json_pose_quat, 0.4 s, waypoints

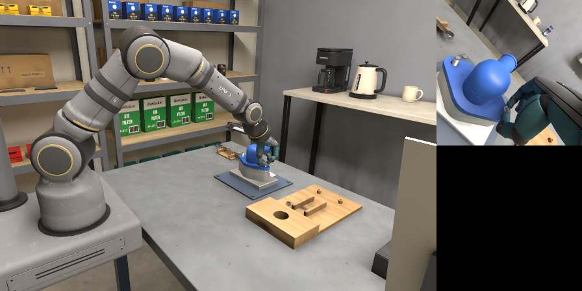R 595 -72 894, 0 0 -100, 100 2 0, 3, tips 15 28 90, 15 49 93, 5 37 62. Base. Camera -43 -661 1266, 57 75 -34, 80 -60 2
{"arm": {"position": [0.595, -0.072, 0.894], "rotation": [0.000, -0.702, -0.713, 0.000], "gripper": 0.003, "thumb": [0.015, 0.028, 0.090], "index": [0.015, 0.049, 0.093], "middle": [0.005, 0.037, 0.062]}, "base": [0.000, 0.000, 0.000]}

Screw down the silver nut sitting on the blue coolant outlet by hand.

{"arm": {"gripper": 0.009, "thumb": [0.013, 0.024, 0.090], "index": [0.016, 0.054, 0.092], "middle": [0.005, 0.037, 0.061]}}
